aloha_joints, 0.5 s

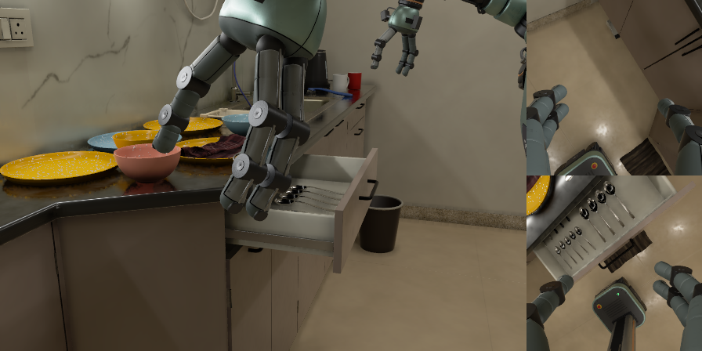R joints 26 108 107 -68 95 -37, 401 -475 387, 25 3 -97, -57 -80 -18, 90, tips 0 -55 146, 12 52 147, -12 52 147. L joints 31 96 106 -98 100 -23, 437 563 383, 37 27 -89, 80 -57 16, 103, tips 0 59 148, 12 -61 149, -12 -61 149. Torso joints 551. Camera 280 894 470, 31 -91 -27, -95 -32 -1
[0.546, 1.671, 1.850, -1.706, 1.754, -0.399, 0.82, 0.000, 0.059, 0.148, 0.012, -0.061, 0.149, -0.012, -0.061, 0.149, 0.459, 1.890, 1.865, -1.180, 1.663, -0.652, 0.72, 0.000, -0.055, 0.146, 0.012, 0.052, 0.147, -0.012, 0.052, 0.147, 0.551]

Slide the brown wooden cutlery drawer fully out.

[0.535, 1.438, 1.822, -1.662, 1.856, -0.117, 0.95, 0.000, 0.069, 0.145, 0.012, -0.068, 0.147, -0.012, -0.068, 0.147, 0.318, 1.879, 1.784, -0.994, 1.491, -0.446, 0.68, 0.000, -0.052, 0.145, 0.012, 0.051, 0.147, -0.012, 0.051, 0.147, 0.550]
